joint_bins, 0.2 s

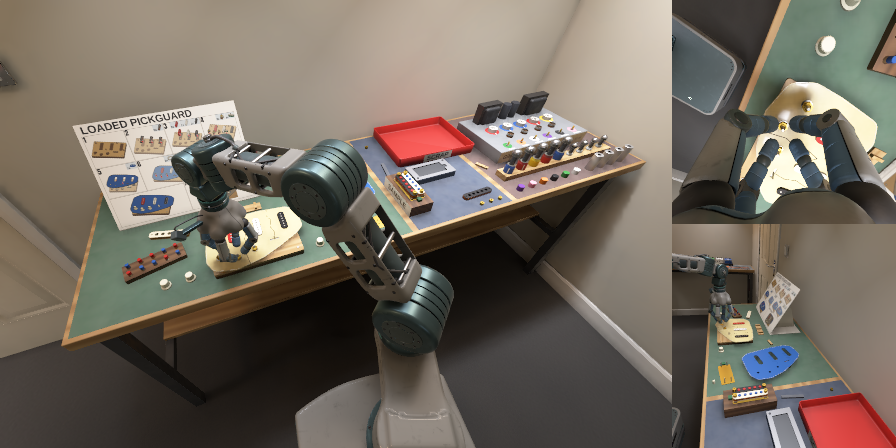R joints 13 -61 32 78 0 70 56, 528 292 64, 0 0 -100, 99 -17 0, 27, tips 0 -23 157, 23 0 157, 0 23 157, -23 0 157. Torso joints 475. Base. Head -13 47. Camera 18 145 647, 67 -16 -73, -23 -97 0

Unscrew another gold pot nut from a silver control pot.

123 135 126 136 126 123 218 43 128 128 128 128 128 128 128 128 128 128 128 128 128 128 128 128 128 128
